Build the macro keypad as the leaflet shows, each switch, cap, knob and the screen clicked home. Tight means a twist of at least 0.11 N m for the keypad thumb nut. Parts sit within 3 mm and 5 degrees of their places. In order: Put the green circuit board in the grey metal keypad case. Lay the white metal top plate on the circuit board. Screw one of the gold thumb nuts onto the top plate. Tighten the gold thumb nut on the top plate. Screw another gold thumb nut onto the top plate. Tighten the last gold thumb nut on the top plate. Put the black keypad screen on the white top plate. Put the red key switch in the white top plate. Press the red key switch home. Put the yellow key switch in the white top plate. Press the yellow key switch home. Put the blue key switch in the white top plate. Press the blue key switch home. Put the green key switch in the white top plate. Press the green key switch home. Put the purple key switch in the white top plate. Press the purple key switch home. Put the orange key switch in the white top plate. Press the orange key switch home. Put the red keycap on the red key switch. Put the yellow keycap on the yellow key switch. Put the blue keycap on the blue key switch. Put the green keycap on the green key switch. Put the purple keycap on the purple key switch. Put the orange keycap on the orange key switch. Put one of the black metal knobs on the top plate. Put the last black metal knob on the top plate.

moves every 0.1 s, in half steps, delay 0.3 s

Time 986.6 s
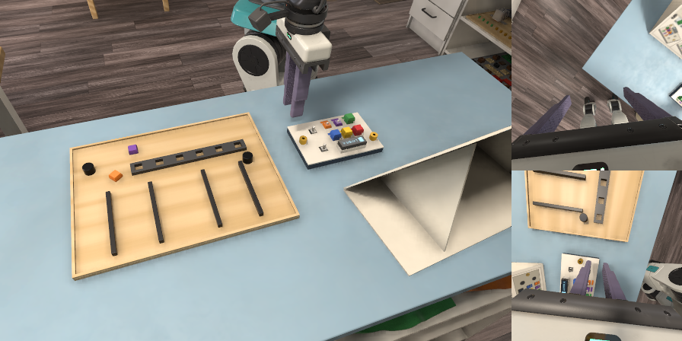C549 R517617395500600500469500595028e572505419 L628579477500600500458500409128e638519551

R399504480
R399504480
R397504480
R397506480
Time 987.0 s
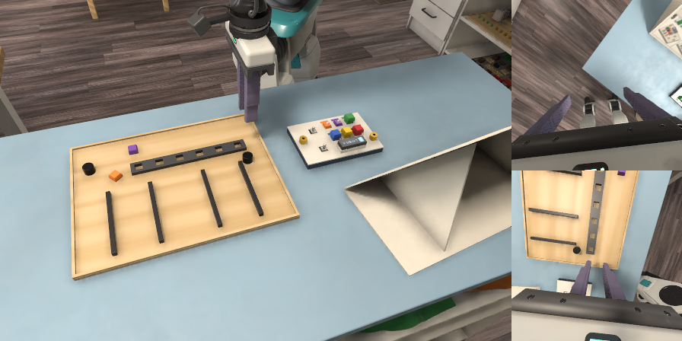C549 R494617391500600500469500595028e557509402 L628579477500600500458500409128e638519551

R399508480
R399510480
R399510480498500500500
R399508480
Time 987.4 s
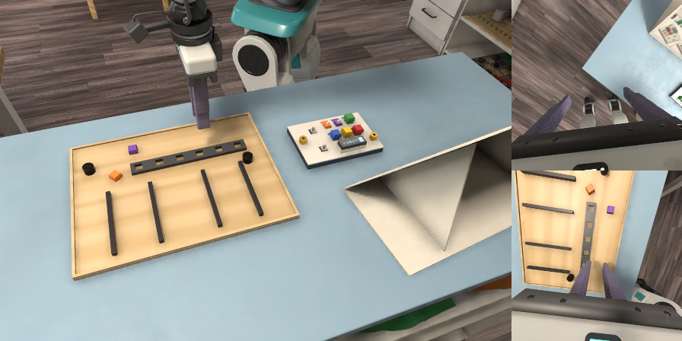C549 R472618386500600500469500595028e538515391 L628579477500600500458500409128e638519551

R405508480
R433516486
R463524492
R487516495
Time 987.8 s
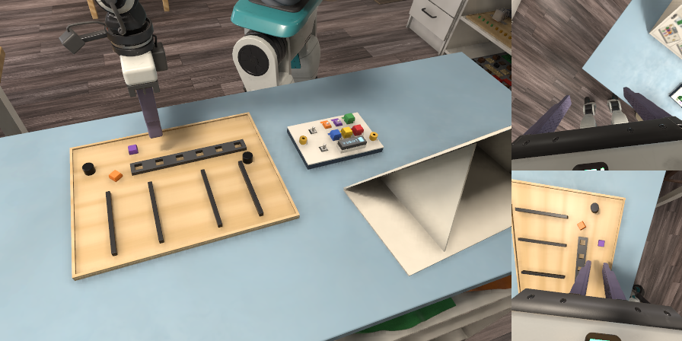C549 R450620382500600500469500595028e517521386 L628579477500600500458500409128e638519551

R498506498
hold
hold
hold
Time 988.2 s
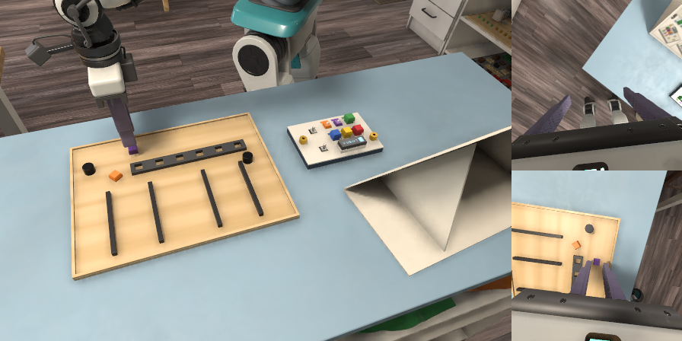C549 R439624380500600500469500595028e507524386 L628579477500600500458500409128e638519551

hold
R500518500
R502534500500498500500
R500538500
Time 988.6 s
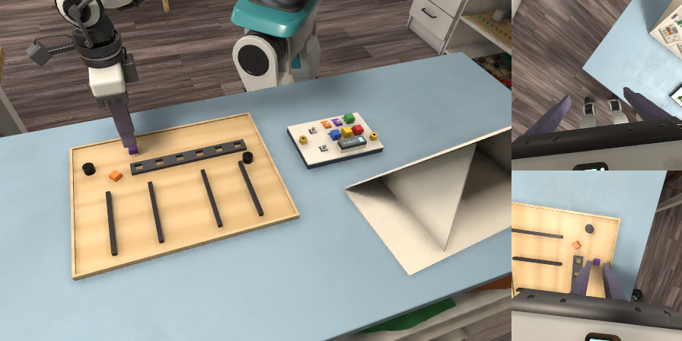C549 R440624380500600500469500595028e508524386 L628579477500600500458500409128e638519551

R500530500
R500518500
R502508500
R500504500
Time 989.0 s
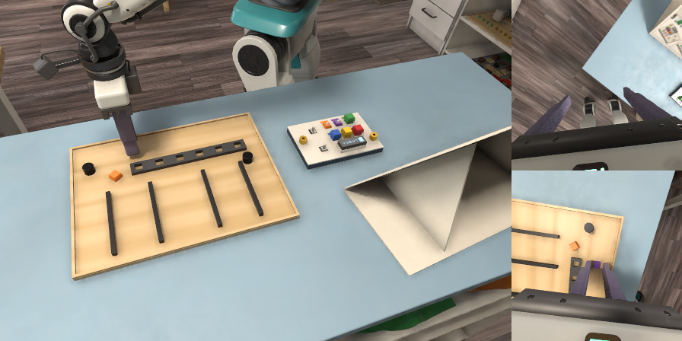C549 R440630380500600500468500595028e505525386 L628579477500600500458500409128e638519551

hold
hold
R500498500500500500472
hold
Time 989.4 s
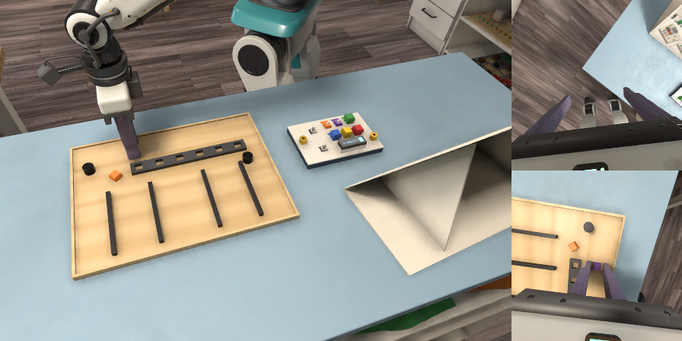C549 R440632380500600500468500595028e504526386 L628579477500600500458500409128e638519551

R500500500
hold
hold
hold
R502476502
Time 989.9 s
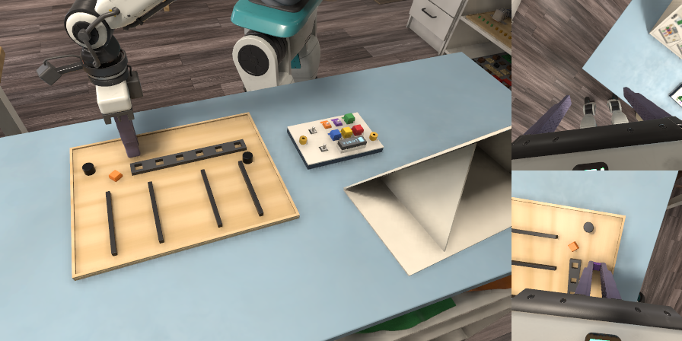C549 R440632380500600500468500595018e504526386 L628579477500600500458500409128e638519551

R509454502
R534446507
R562450513
R586466516
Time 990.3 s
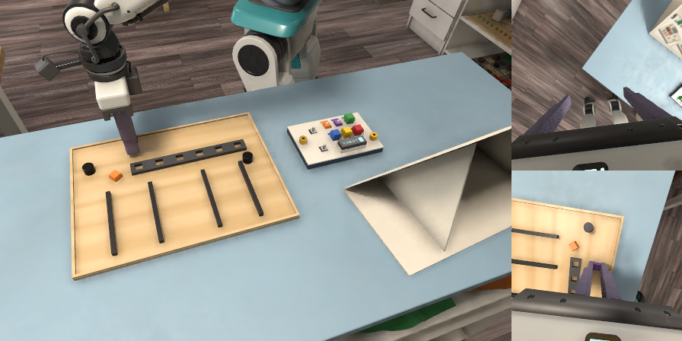C549 R440629380500600500468500595018e505525386 L628579477500600500458500409128e638519551

R599482519
R603490520
R605490519
R603490520
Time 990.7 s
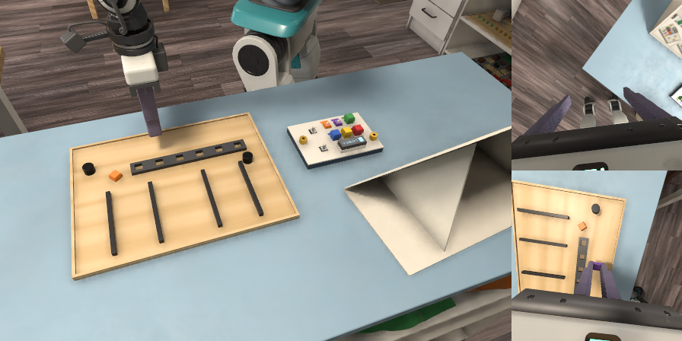C549 R455620383499600499468501595018e520520386 L628579477500600500458500409128e638519551

R603492522
R603492522
R605494519
R605496519
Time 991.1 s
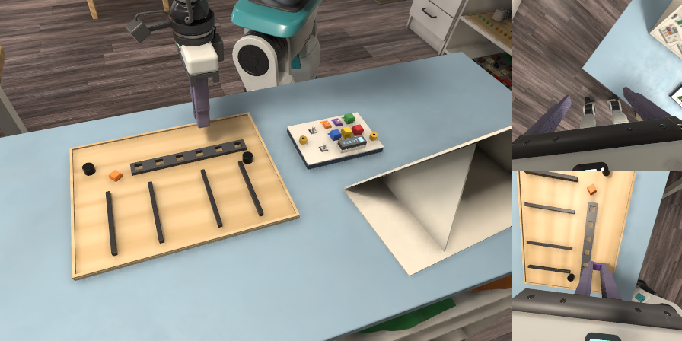C549 R478617387499600499468501595018e540513392 L628579477500600500458500409128e638519551

R603498520502502500500
R603498520
R603498520
R605500521
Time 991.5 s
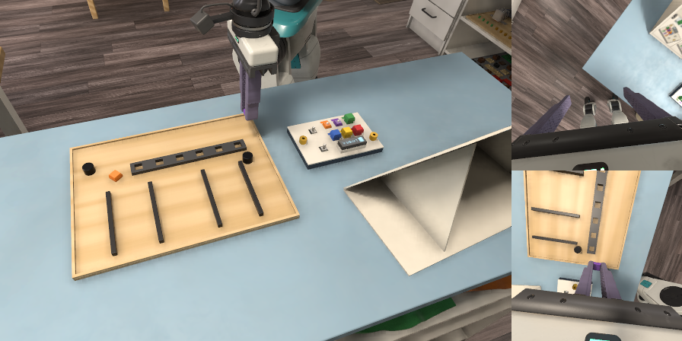C549 R501616391499600499468500595018e559507405 L628579477500600500458500409128e638519551

R605502519
R603502520
R601504520
R584516516
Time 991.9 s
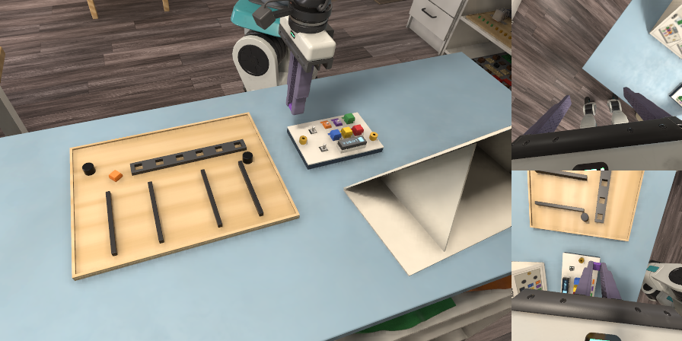C549 R524616396499600500469500595018e575503423 L628579477500600500458500409128e638519551

R562532511
R534540505
R513538501
R502524500
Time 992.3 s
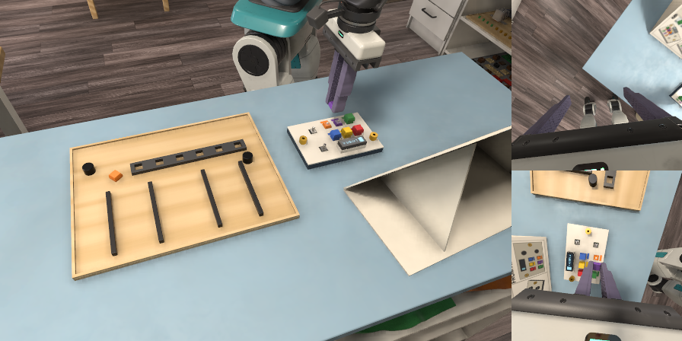C549 R544619400499600500469500595018e583503442 L628579477500600500458500409128e638519551

hold
hold
hold
R498504500
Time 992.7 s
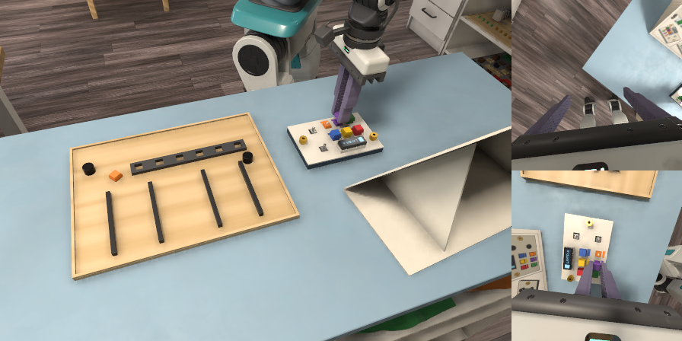C549 R547625400500600500469500595018e585508441 L628579477500600500458500409128e638519551

R498508500
R500510500
R500510500
R500508500
R500506500
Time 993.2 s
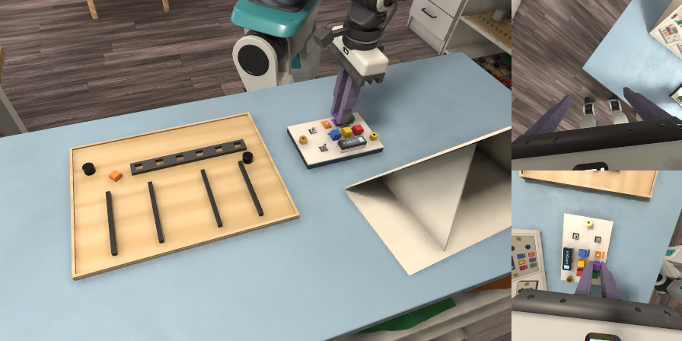C549 R546626400500600500469500595018e585509441 L628579477500600500458500409128e638519551

R500506500
hold
hold
R500508500
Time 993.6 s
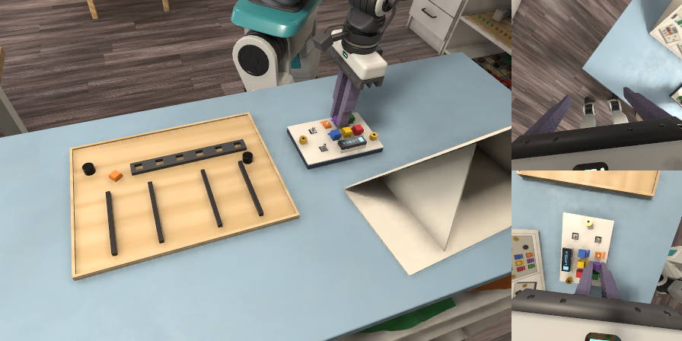C549 R546628400500600500469500595018e585510440 L628579477500600500458500409128e638519551

R500514500
R500518500
R498520500
R498522500
R498518500
R498506500e497498495
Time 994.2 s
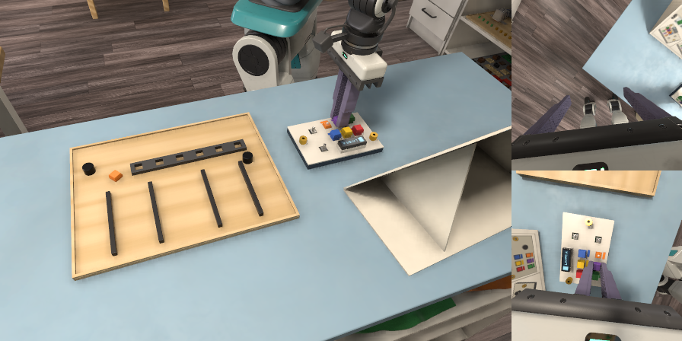C549 R547628400500600499469500595018e585510440 L628579477500600500458500409128e638519551

R498494500
R498492500
hold
R500494500
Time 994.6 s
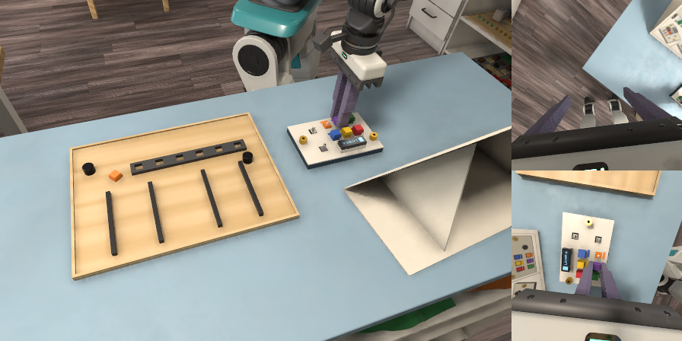C549 R547628400500600500469500595018e585510440 L628580477500600500458500409128e638519551

hold
hold
hold
hold
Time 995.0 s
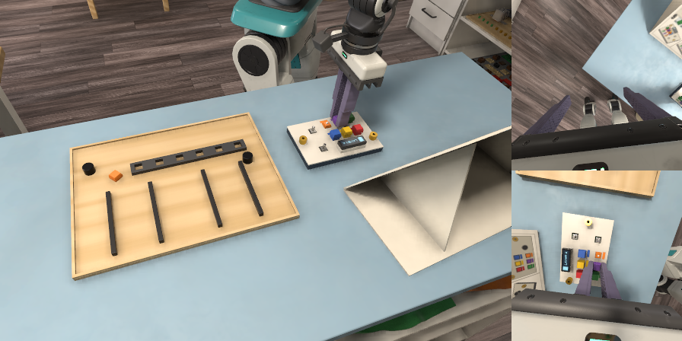C549 R546628400500600500469500595018e585509440 L628579477500600500458500409128e638519551

R500496500500500500510
R500496500500500500505
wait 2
R498488500
R496468499
R476456493500498500506
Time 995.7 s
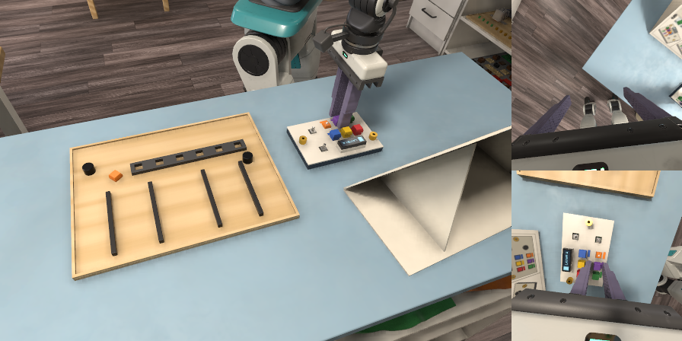C549 R546627400500600500469500595028e585509440 L628579477500600500458500409128e638519551

R445456484500490500500
R420470473500486500500
R409486467500484500500
R400496467500482500500
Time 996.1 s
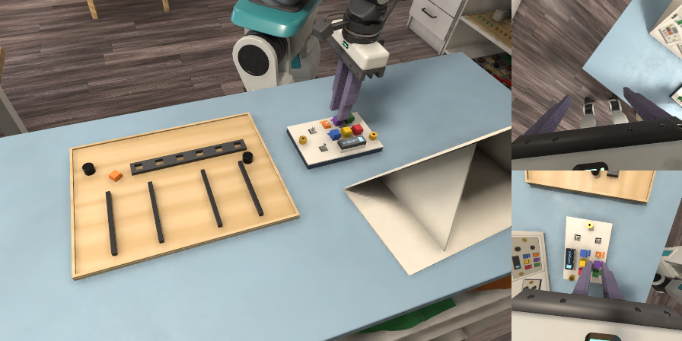C549 R544621399500600500468500595023e584505441 L628579477500600500458500409128e638519551

R400496467500482500500e444508408
R400498467500482500500
R400498465500482500500
R400498465498482502500
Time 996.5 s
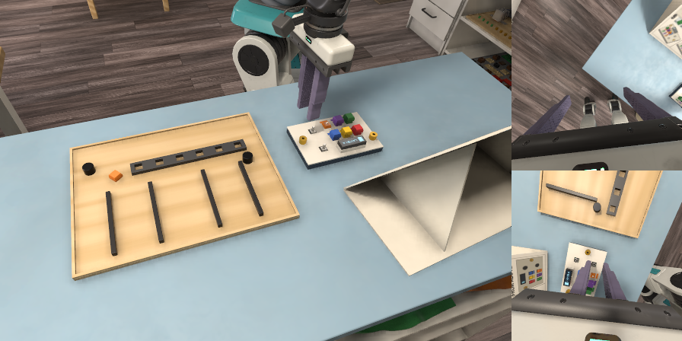C549 R525617393500600500457500590029e576505424 L628579477500600500458500409128e638519551

R400500467498484502500
R400502465498484500500
R400504465500482500500
R400504465500482502500
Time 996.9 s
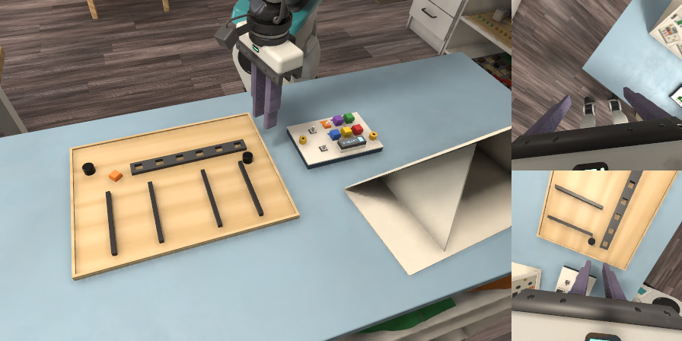C549 R503616385500600500445500583029e562508406 L628579477500600500458500409128e638519551

R400504467498484502500
R402506467498484500500
R402508465498482500500
R400508465498482500500
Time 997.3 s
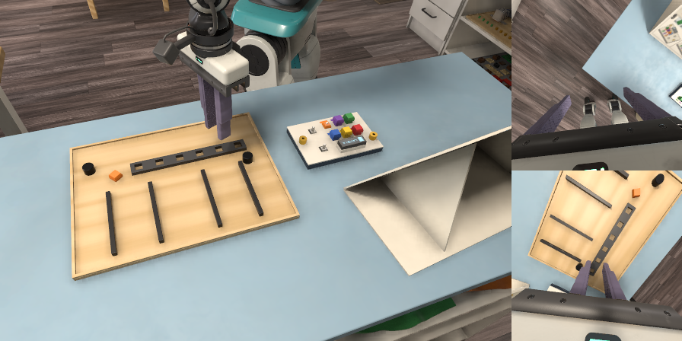C549 R480617378500600501434500575029e544513394 L628579477500600500458500409128e638519551

R400508467498484500500
R402508467498484500500
R402508467498484502500
R420514471498486502500
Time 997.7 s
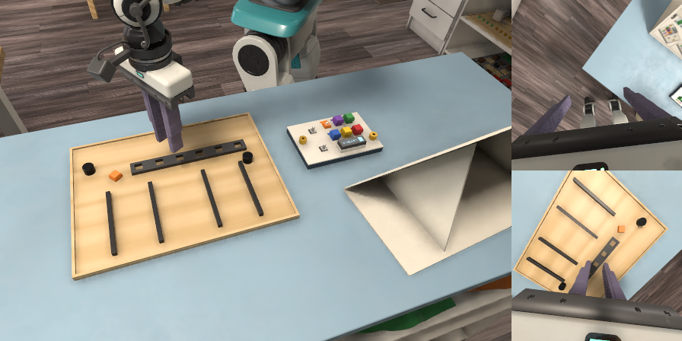C549 R459619371500600500425500566029e524519387 L628579477500600500458500409128e638519551

R450522480498490500500
R477520491
R493510495
hold
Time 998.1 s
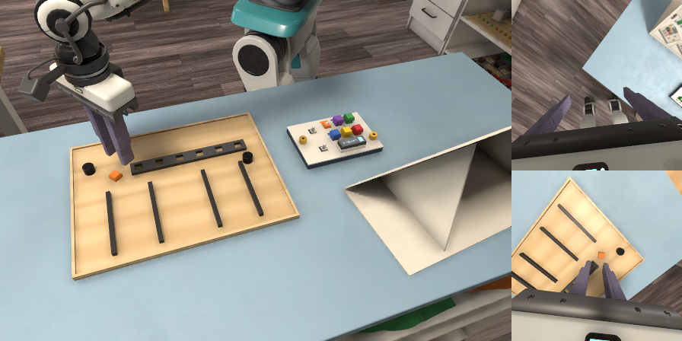C549 R438621364500600501417500556029e504526386 L628579477500600500458500409128e638519551

hold
hold
hold
R500518500
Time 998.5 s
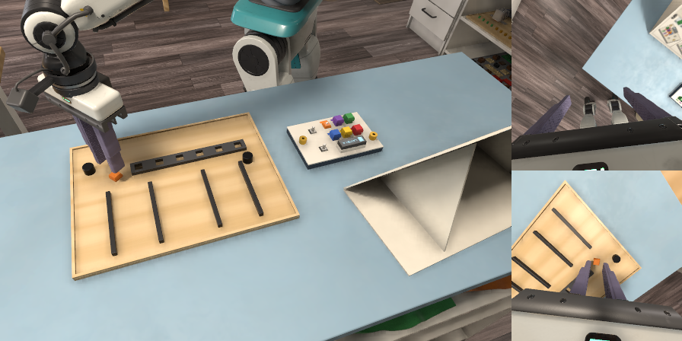C549 R435624363500600500416500555029e500527387 L628579477500600500458500409128e638519551

R500536500500502502500
R500540498
R500532498
R500518500
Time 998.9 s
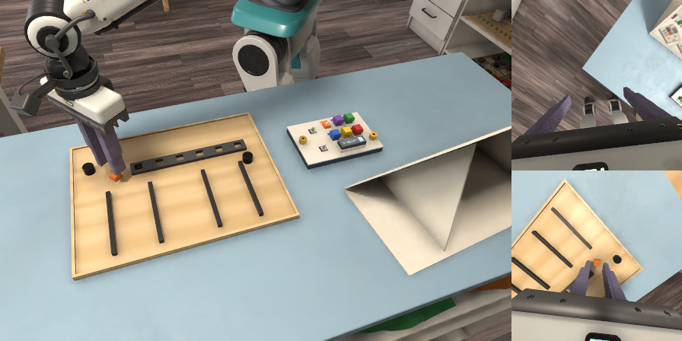C549 R435626363500600500416500555029e499527387 L628579477500600500458500409128e638519551

R500508502
hold
R500502500
R500500500500500500472
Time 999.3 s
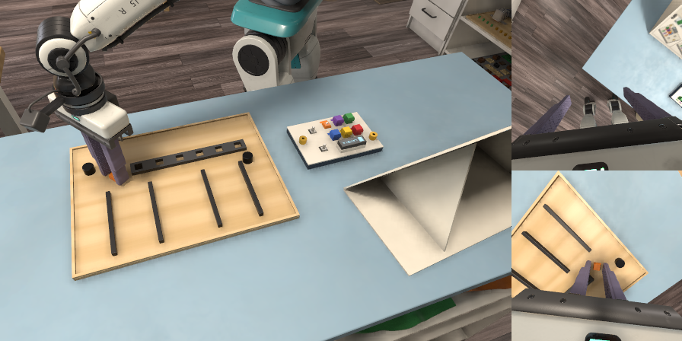C549 R435632362499600500417500556029e497529387 L628579477500600500458500409128e638519551

R500500500
hold
hold
hold
hold
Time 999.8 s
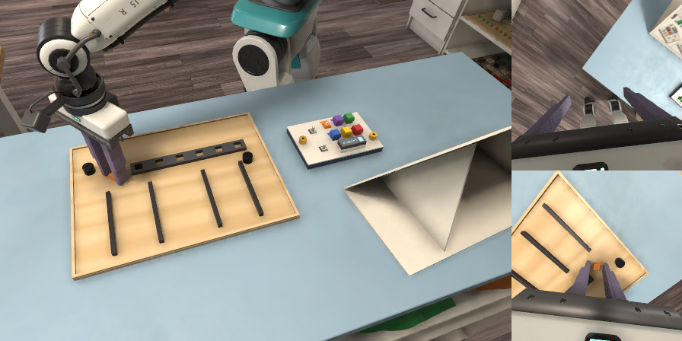C549 R435632363499600500417499556025e497529387 L628579477500600500458500409128e638519551

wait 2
R502476502
R509452502500502500500
R537446510500506500500
R562452521500512500500
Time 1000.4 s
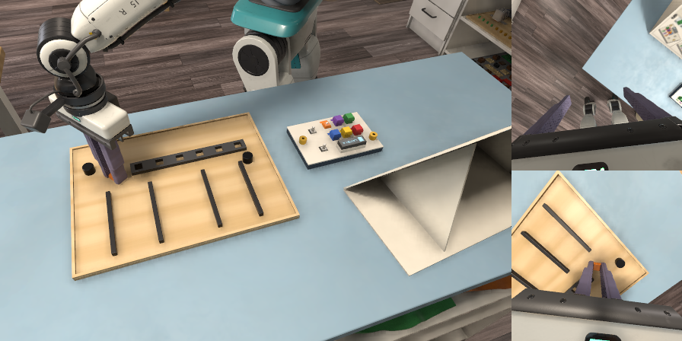C549 R435632363500600500417500556018e497529387 L628579477500600500458500409128e638519551

R584466528500516500500
R598482533502518498500
R603488536502518498500
R603490536502518498500
